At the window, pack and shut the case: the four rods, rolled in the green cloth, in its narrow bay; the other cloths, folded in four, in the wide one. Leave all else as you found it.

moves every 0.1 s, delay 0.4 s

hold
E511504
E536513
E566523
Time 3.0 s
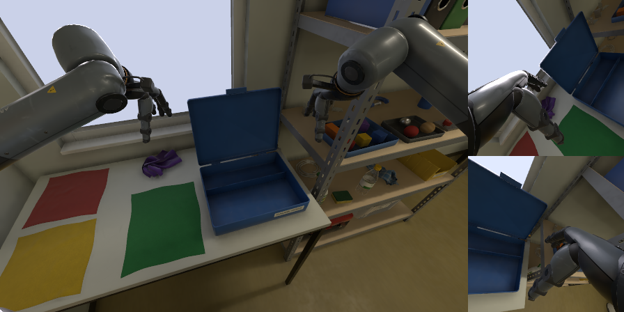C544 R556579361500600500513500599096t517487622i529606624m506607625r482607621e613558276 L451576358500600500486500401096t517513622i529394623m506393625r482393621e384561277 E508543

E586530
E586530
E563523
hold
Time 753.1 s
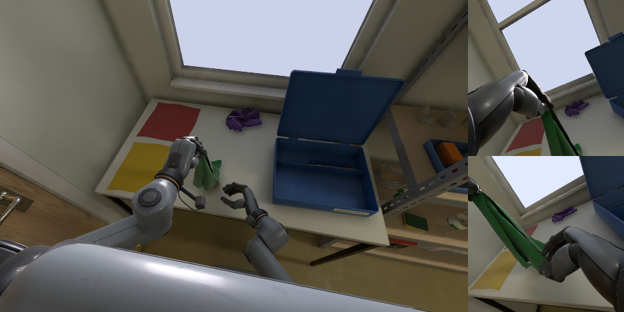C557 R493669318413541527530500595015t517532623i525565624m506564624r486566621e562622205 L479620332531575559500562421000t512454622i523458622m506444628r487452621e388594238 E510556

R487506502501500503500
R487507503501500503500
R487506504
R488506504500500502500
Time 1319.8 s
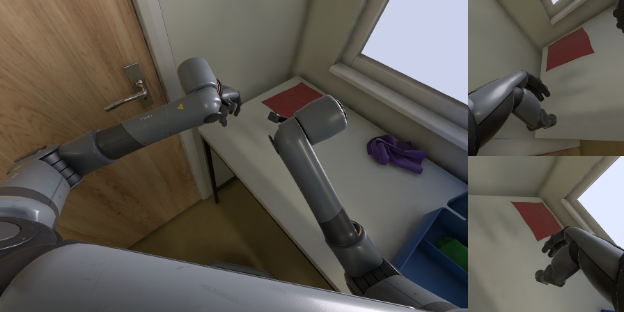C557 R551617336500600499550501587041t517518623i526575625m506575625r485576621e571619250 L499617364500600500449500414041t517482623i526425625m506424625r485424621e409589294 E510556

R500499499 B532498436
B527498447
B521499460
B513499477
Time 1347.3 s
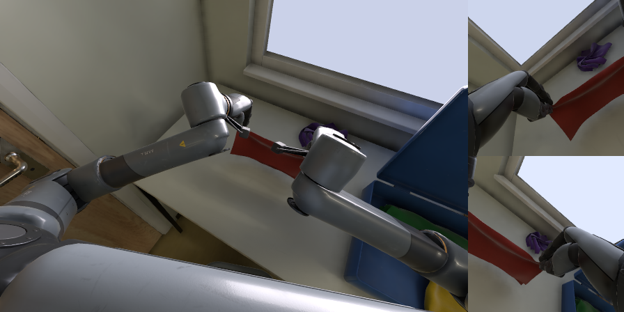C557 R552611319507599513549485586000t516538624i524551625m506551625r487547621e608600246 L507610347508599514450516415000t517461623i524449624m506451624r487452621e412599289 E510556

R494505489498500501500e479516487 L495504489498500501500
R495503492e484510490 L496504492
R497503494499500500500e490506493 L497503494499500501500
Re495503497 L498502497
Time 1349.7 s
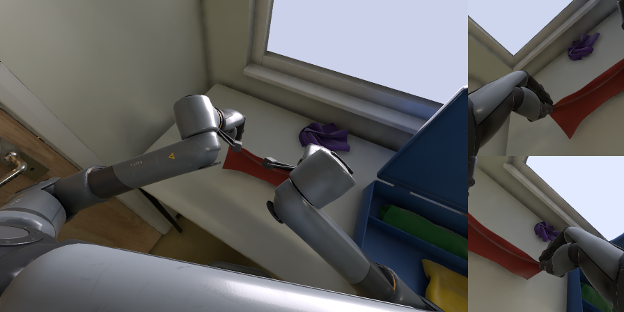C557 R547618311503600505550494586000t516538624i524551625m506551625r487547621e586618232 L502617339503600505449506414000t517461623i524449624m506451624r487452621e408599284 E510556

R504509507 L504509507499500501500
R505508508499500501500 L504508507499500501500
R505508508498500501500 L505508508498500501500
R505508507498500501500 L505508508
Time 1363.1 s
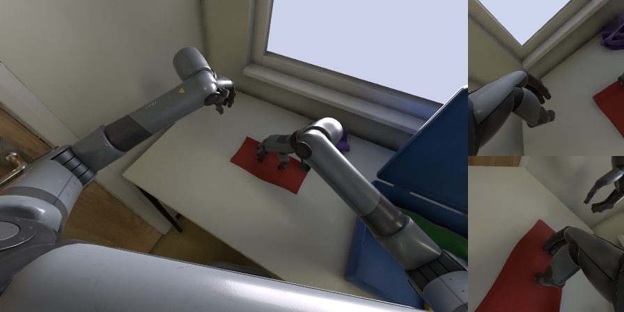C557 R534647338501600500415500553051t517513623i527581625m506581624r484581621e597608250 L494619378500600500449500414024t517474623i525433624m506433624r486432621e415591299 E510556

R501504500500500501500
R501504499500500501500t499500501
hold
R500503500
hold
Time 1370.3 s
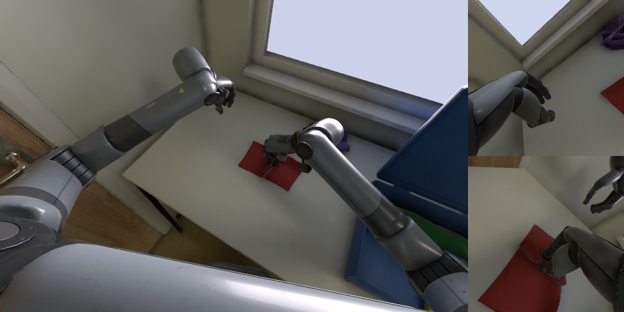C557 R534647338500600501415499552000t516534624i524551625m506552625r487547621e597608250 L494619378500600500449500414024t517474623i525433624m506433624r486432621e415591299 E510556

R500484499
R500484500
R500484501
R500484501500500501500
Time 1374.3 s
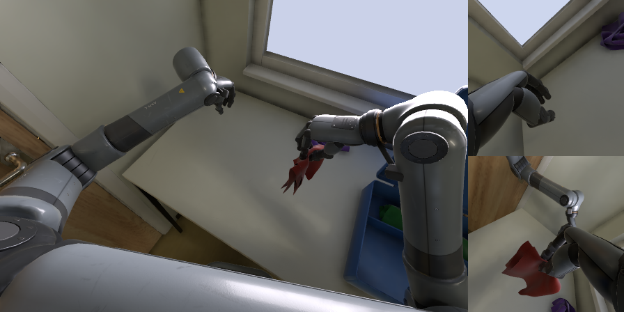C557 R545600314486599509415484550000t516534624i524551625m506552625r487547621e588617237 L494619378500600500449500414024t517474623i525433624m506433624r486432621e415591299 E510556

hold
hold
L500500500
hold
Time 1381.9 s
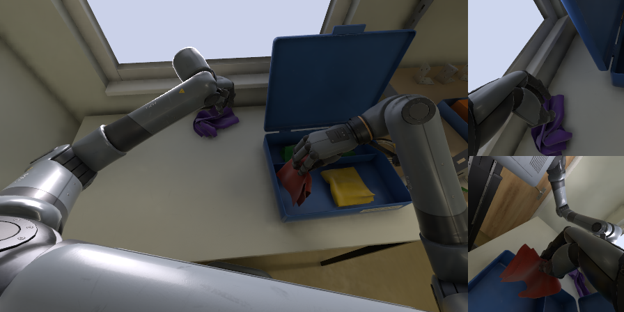C557 R545613311468594494407467482000t516535624i524551625m506552625r487547621e602607242 L494619378500600500449500414024t517473623i525433624m506433624r486432621e415591298 E510556

hold
hold
hold
hold
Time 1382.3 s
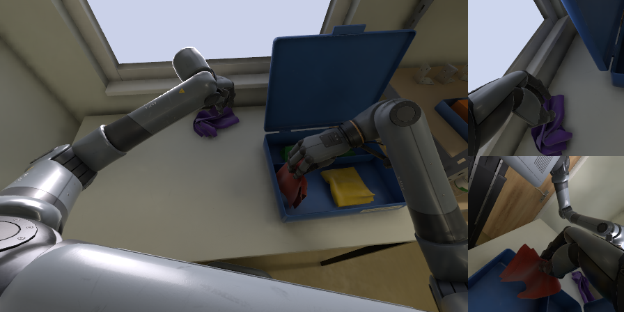C557 R543617310467594493408466479000t516535624i524551625m506552625r487547621e602607242 L494619378500600500449500414024t517473623i525433624m506433624r486432621e415591298 E510556

R500500500
hold
hold
hold
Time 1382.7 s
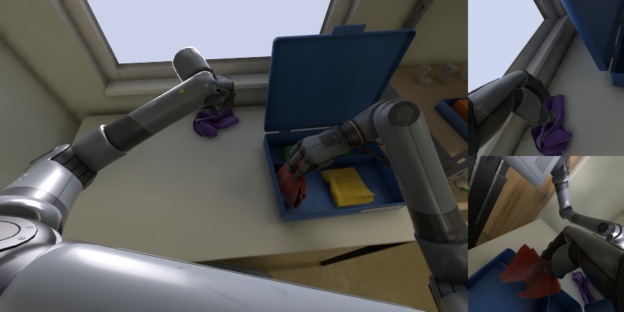C557 R543617310467594492409466478000t516535624i524551625m506552625r487547621e602607242 L494619378500600500449500414024t517473623i525433624m506433624r486432621e415591298 E510556

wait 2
R501502500
R502504500
R504506500499500501500
R505508501
R507508501500500502500
R510508501
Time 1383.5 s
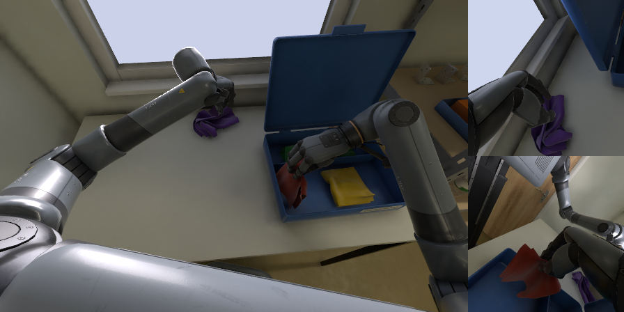C557 R543617310467594493409466478000t516535624i524551625m506552625r487547621e602607242 L494619378500600500449500414024t517473623i525433624m506433624r486432621e415591298 E510556

R512508501500501501500
R512507501
R512507501500501501500
R511507501500501501500
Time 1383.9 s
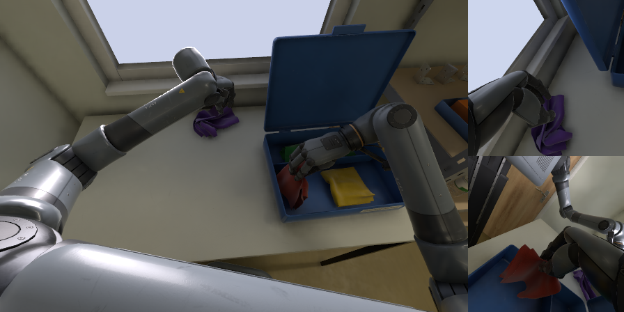C557 R545620311466594492409465479000t516535624i524551625m506552625r487547621e602607241 L494619378500600500449500414024t517473623i525433624m506433624r486432621e415591298 E510556

R511508501500501500500
R511508500499502500500
R511509500
R510509501500501501500
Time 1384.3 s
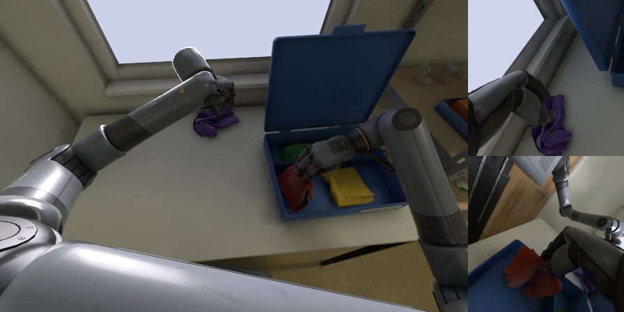C557 R550623311463593492409463480000t516535624i524551625m506552625r487547621e603607239 L494619378500600500449500414024t517473623i525433624m506433624r486432621e415591298 E510556

R510509501500501501500
R510509501500502500500
R511508501
R511509501500501500500
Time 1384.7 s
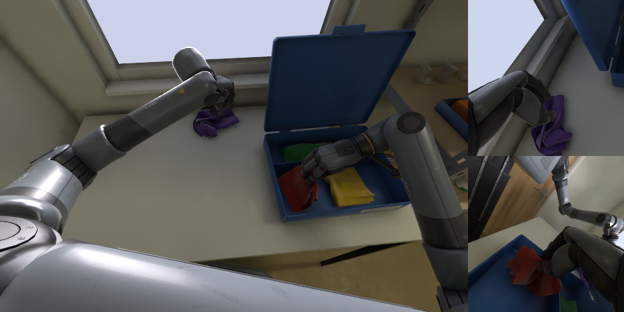C557 R555627311463592492409462482000t516535624i524551625m506552625r487547621e603607238 L494619378500600500449500414024t517473623i525433624m506433624r486432621e415591299 E510556

R510509500500501501500
R510509500500501501500
R510509501500501500500
R511509501500501500500
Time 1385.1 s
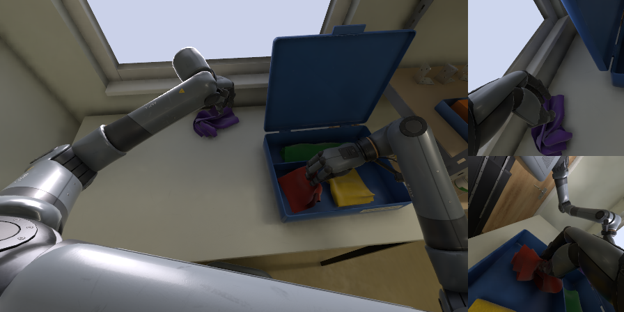C557 R560631312462592493409461484000t516535624i524551625m506552625r487547621e603607236 L494619378500600500449500414024t517473623i525433624m506433624r486432621e415591298 E510556

R511509501500501500500
R510509501500501501500
R510508501500501501500
R510508501500501501500e505496499
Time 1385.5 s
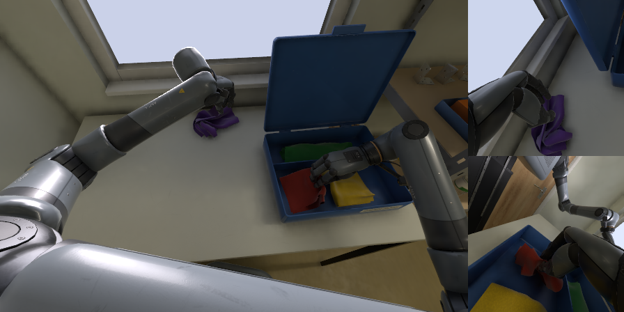C557 R564635312461592494409460486000t516535624i524551625m506552625r487547621e604607236 L494619378500600500449500414024t517473623i525433624m506433624r486432621e415591298 E510556

R509508501500501500500e508493499
R508507501500501500500e507493500
R506505500
R504503500
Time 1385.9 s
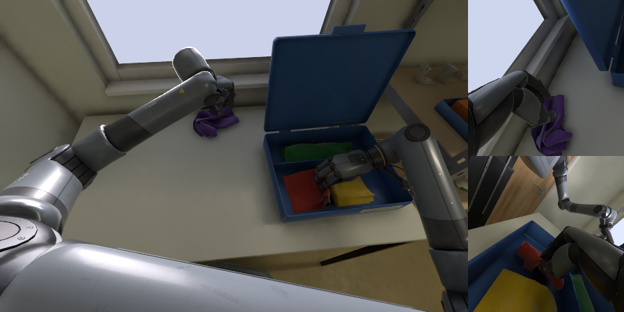C557 R569639313459591494410459487000t516535624i524551625m506552625r487547621e604607235 L494619378500600500449500414024t517473623i525433624m506433624r486432621e415591298 E510556

R502502500
hold
hold
hold
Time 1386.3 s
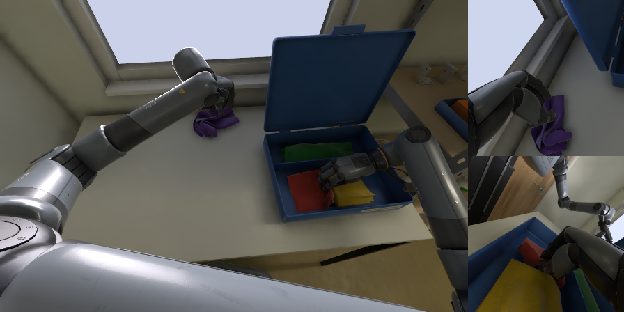C557 R572642313459591495410458488000t516535624i524551625m506552625r487547621e606605235 L494619378500600500449500414024t517473623i525433624m506433624r486432621e415591298 E510556

R500499500t504527489i499485493m500493496r500502500
Rt503514495i500497498m500501498r499508501
R500498500500501499500t501498499i501510500m500511500r499515501
R500498499500501498500t501492500i501509499m500512500r498518501
R501498499501500497500t501489500i501515499m500512500r499512500
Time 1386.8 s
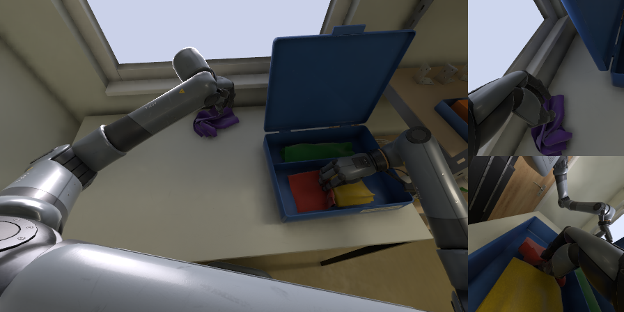C557 R573642313459591495410458488000t516535624i524551625m506552625r487547621e606605236 L494619378500600500449500414024t517473623i525433624m506433624r486432621e415591298 E510556

R500498499501500497500t500492501i501510500m500506500
R500498499500500497500t500497500i501505500r500501499
R500498499500500497500
Rm500499500
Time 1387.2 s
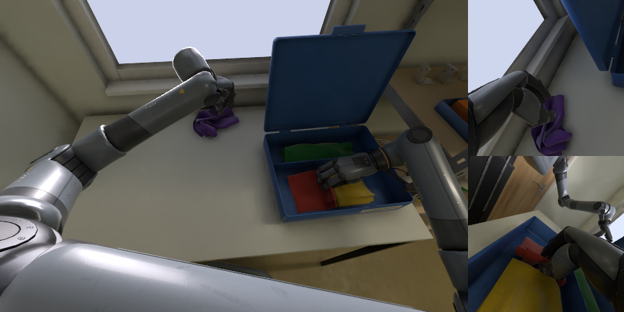C557 R573642313461592495409460489012t517532623i525559624m506563625r486563622e607604235 L494619378500600500449500414024t517473623i525433624m506433624r486432621e415591298 E510556

R501499499500500499500
R501499500500500499500
R500499500
hold
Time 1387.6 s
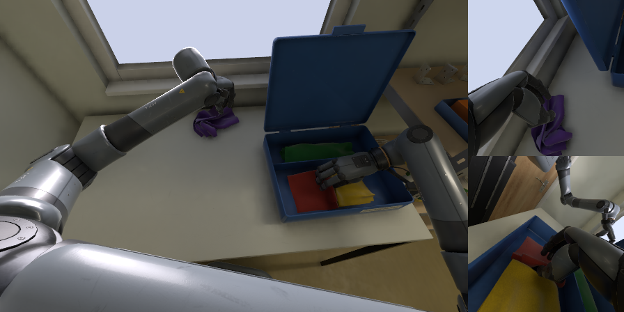C557 R573641313465593496407464489022t517527623i525566624m506567625r486566621e608604234 L494619378500600500449500414024t517473623i525433624m506433624r486432621e415591298 E510556

hold
hold
R501500499500500499500
R503500498501500497500
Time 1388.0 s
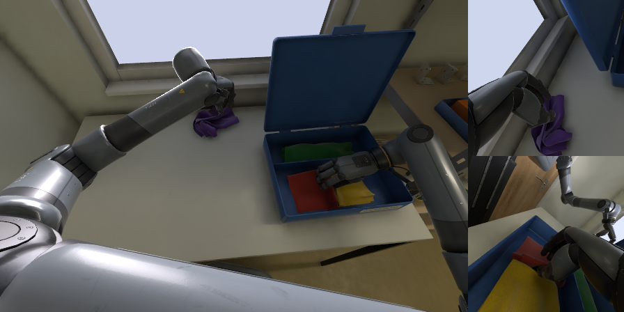C557 R573641313466594496407465489022t517527623i525566624m506566625r486566621e608604234 L494619378500600500449500414024t517473623i525433624m506433624r486432621e415591298 E510556

R506499497501500496500
R508498496501500495500
R510498496501500494500
R512498496500500494500
R513497496500500496500
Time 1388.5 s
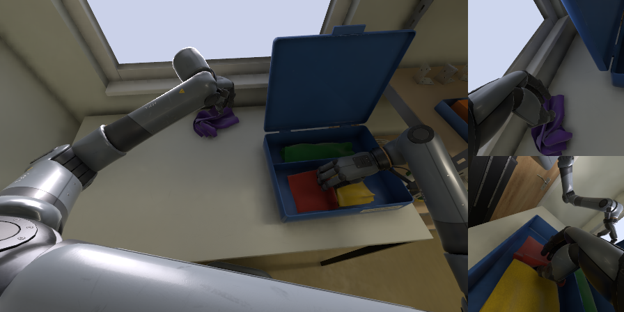C557 R574641312468595496406468488022t517527623i525566624m506566625r486566621e608603233 L494619378500600500449500414024t517473623i525433624m506433624r486432621e415591298 E510556

R513496497500501497500
R511494498500503497500
R508491499501504497500
R505489500501504498500
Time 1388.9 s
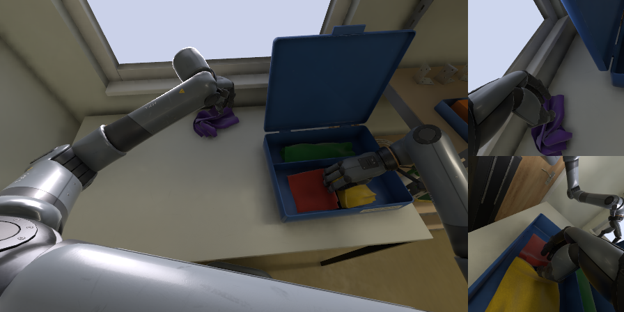C557 R579640310476597497404476488022t517527623i525566624m506566625r486566621e610601231 L494619378500600500449500414024t517473623i525433624m506433624r486432621e415591298 E510556

R503487501500504498500
R502486501499504499500
R501486501500503499500
R501486500500503499500
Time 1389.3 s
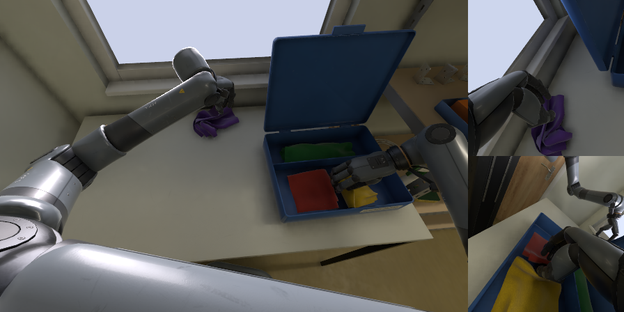C557 R583638310480598499402480492022t517527623i525566624m506566625r486566621e612599229 L494619378500600500449500414024t517473623i525433624m506433624r486432621e415591298 E510556

R500486500500504499500
R499486500500505499500
R498486500500505499500
R497486500500505499500
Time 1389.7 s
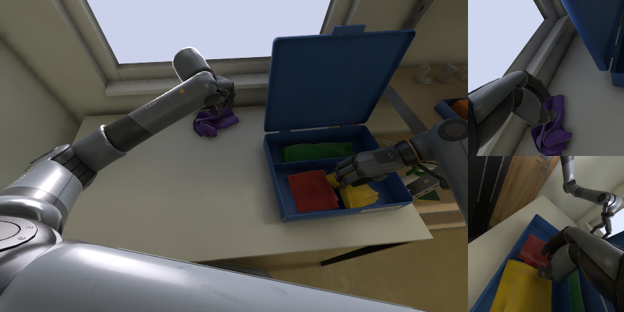C557 R584631310482598500402482498022t517527623i525566624m506566625r486566621e614598228 L494619378500600500449500414024t517473623i525433624m506433624r486432621e415591298 E510556

R496487500500505499500
R496487500500505499500
R495487500500505499500
R495488500500505500500
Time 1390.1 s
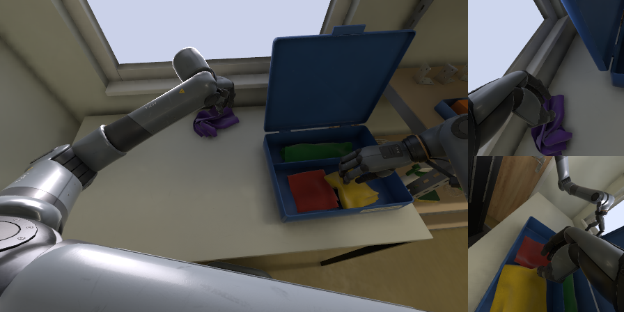C557 R584625310484599501401484505022t517527623i525566624m506566625r486566621e615597226 L494619378500600500449500414024t517473623i525433624m506433624r486432621e415591298 E510556

R495490500500504500500
R496493500500503500500
R498495500500502500500
R499498500500501500500
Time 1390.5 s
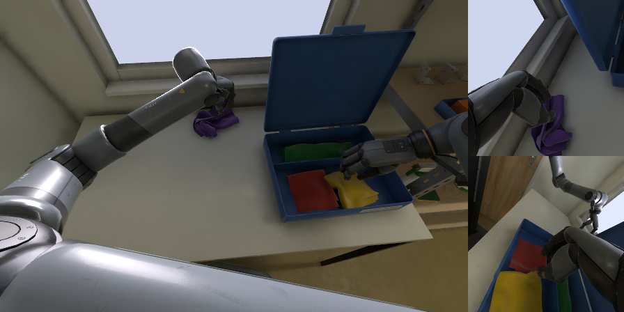C557 R582619311486599502402485512022t517527623i525566624m506566625r486566621e615596225 L494619378500600500449500414024t517473623i525433624m506433624r486432621e415591298 E510556

hold
hold
hold
R498499500499503500500 L498500500t500506500i501494500m500494500r499494500
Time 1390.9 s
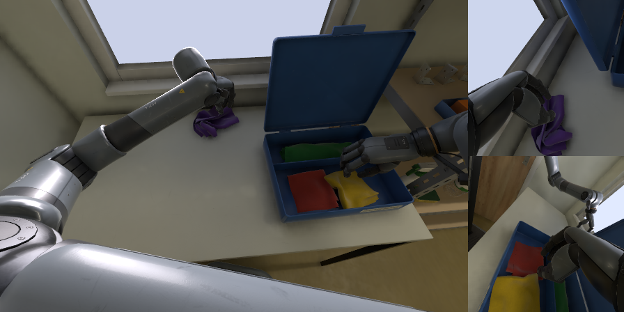C557 R581617311486599503402486516022t517527623i525566624m506566625r486566621e615596224 L494619378500600500449500414024t517473623i525433624m506433624r486432621e415591298 E510556

R497499501499506500500 L497500500500501500500t500509500i501492500m500492500r499492500
R495499502499508500500 L495500499501502499500t500508500
R492498502498511501500 L494500499501503499500
R491497502498513501500 L492501499501504499500
R490498503498515501500 L491501499502504499500
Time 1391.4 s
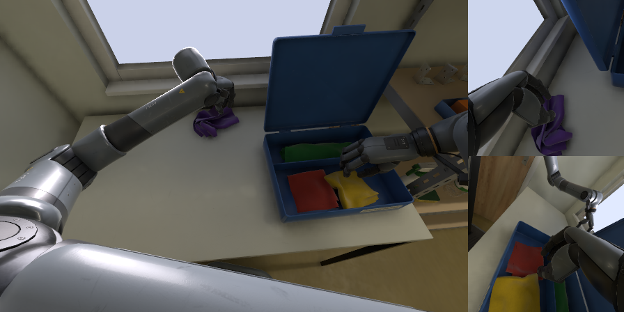C557 R581617311486599503403486517022t517527623i525566624m506566625r486566621e615596224 L494619378500600500449500414025t517474623i525432624m506433624r486432621e415591298 E510556

R490498504497516501500 L491502498502504499500
R490498503497516502500 L491502499501503500500
R490498503498516502500 L491503499501503499500
R490498503498516502500 L492502499501504499500
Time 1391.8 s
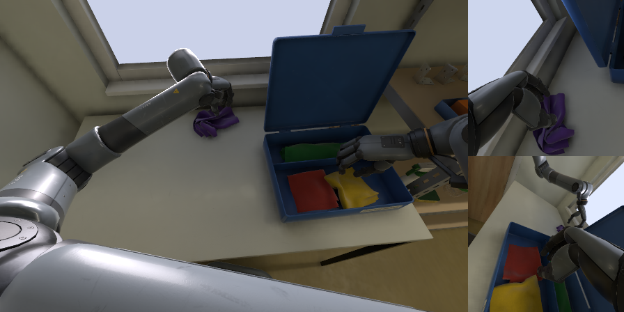C557 R577616312485599502407486533022t517527623i525566624m506566625r486566621e615596221 L492619377501600501445502416041t517482623i526425624m506425624r485425621e412591297 E510556

R489498503498516502500 L492502499501504499500
R489498504498516502500 L492503499501504499500
R490499503498516502500 L491504499501503499500
R490499503498516501500 L491504499501503499500
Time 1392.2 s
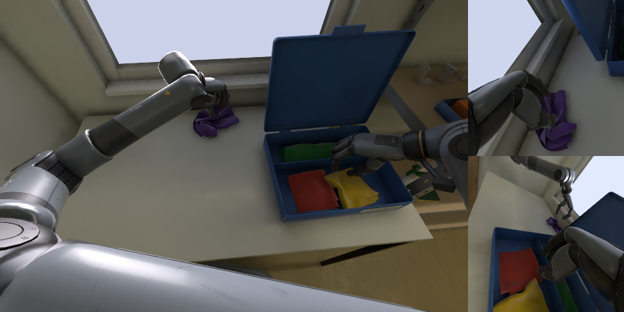C557 R573615313484599501418486555022t517527623i525566624m506566625r486566621e613598218 L488621377503600503441504419041t517482623i526425624m506425624r485424621e409591294 E510556

R490499503498516501500 L492504498501503499500
R490499504498516502500 L492504499501503500500
R490500504499516503500 L492505499501503500500
R490500503499515503500e488513498 L492505499501503499500
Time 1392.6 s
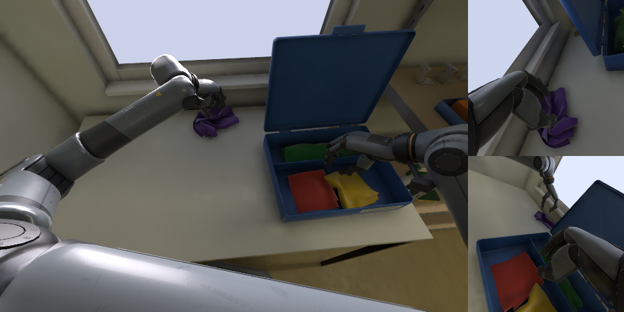C557 R568614315481598502434486574022t517527623i525566624m506566625r486566621e611600215 L484622377504600505436507423041t517482623i526425624m506425624r485424621e405590291 E510556

R491499503500513502500e463534504 L494504499
R493499503500511501500e431551512 L495503500500502500500
R493500502499510501500e408551519 L495504500500502500500
R491501502499512502500e400537522 L495505499
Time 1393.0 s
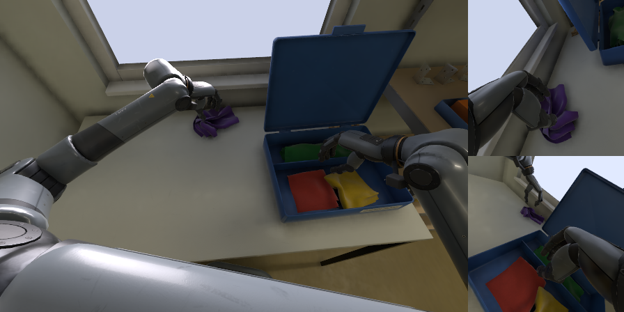C557 R564614316479598504455487588022t517527623i525566624m506566625r486566621e609602214 L481624376505600506433508426041t517482623i526425624m506425624r485424621e403590289 E510556

R489501502499514503500e408521518 L494506499501502499500
R489500502499515503500e427507511 L494506499
R489500502499515502500e449499503 L494506499501502500500
R490500502499515502500e468497496 L495507499501502500500
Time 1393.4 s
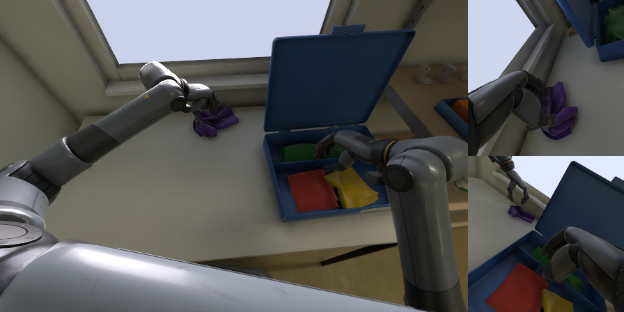C557 R561613318477597508472486595022t517527623i525566624m506566625r486566621e583620218 L478625376506600507431509429041t517482623i526425624m506425624r485424621e401589288 E510556

R491500503500516503500e485498491 L496507499500502499500
R490500503500516504500e497499488 L496507499
R490500503501515504500e503500487 L495507499500501500500
R491500503501514503500e506500489 L496507499501501500500
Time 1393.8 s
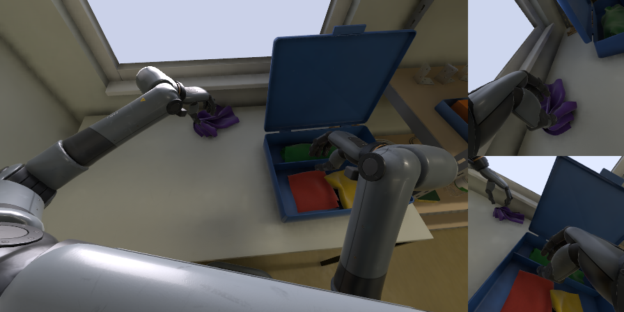C557 R557613319475596512495486599022t517527623i525566624m506566625r486566621e551624223 L476628376507599508429511430041t517482623i526425624m506425624r485424621e400589286 E510556

R492500503501513503500e509500491 L497507499
R494500502501510502500e509500494 L497505500500501500500
R496501501501506502500e507500496 L498503500
R497500501500503501500e503500498
